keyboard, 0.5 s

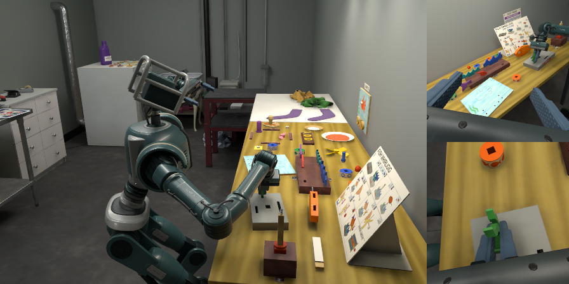R 173 652 1325, 1 83 56, 100 1 -4, 8. L -53 368 1792, 75 27 -60, -65 44 -62, 110. Base. Camera 709, -1 32 95, 100 3 0

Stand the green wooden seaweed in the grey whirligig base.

R> f8 x8
